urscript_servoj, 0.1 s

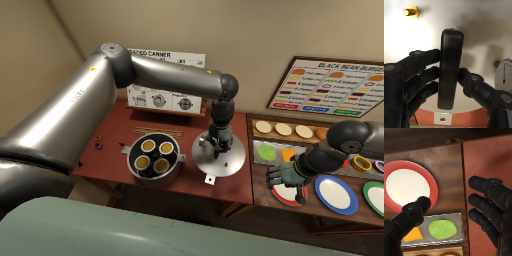R joints 108 64 -129 135 -68 -10 70, 355 -297 1007, 1 1 -100, 6 100 1, 45, tips 0 -30 145, 23 32 147, 0 32 147, -23 33 147. L joints 93 6 -105 92 -70 3 77, 481 -54 1019, -1 -9 -100, 16 98 -9, 16, tips 0 18 145, 23 -16 147, 0 -16 147, -23 -16 147. Torso joints 875. Base. Camera 130 9 1594, 59 10 -80, 16 -99 0
servoj([1.8858, 1.1133, -2.2433, 2.3543, -1.1834, -0.1801, 1.2178]) # right
rq_move(164) # right
set_thumb([0.000, -0.030, 0.145]) # right
set_index([0.023, 0.032, 0.147]) # right
set_middle([0.000, 0.032, 0.147]) # right
set_ring([-0.023, 0.033, 0.147]) # right
servoj([1.6215, 0.1091, -1.8301, 1.6048, -1.2256, 0.0537, 1.3375]) # left
rq_move(222) # left
set_thumb([0.000, 0.018, 0.145]) # left
set_index([0.023, -0.016, 0.147]) # left
set_middle([0.000, -0.016, 0.147]) # left
set_ring([-0.023, -0.016, 0.147]) # left
set_torso([0.875])
set_base([0.000, 0.000, 0.0000])

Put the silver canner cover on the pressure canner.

servoj([1.8757, 1.1102, -2.2408, 2.3528, -1.1815, -0.1875, 1.2191]) # right
rq_move(163) # right
set_index([0.023, 0.033, 0.147]) # right
set_middle([0.000, 0.032, 0.146]) # right
servoj([1.7142, 0.2087, -1.8359, 1.7243, -1.2305, 0.1370, 1.1981]) # left
rq_move(253) # left
set_thumb([0.000, -0.005, 0.134]) # left
set_index([0.023, -0.003, 0.142]) # left
set_middle([0.000, -0.003, 0.142]) # left
set_ring([-0.023, -0.005, 0.143]) # left
set_torso([0.878])
set_base([0.000, 0.000, -0.0001])
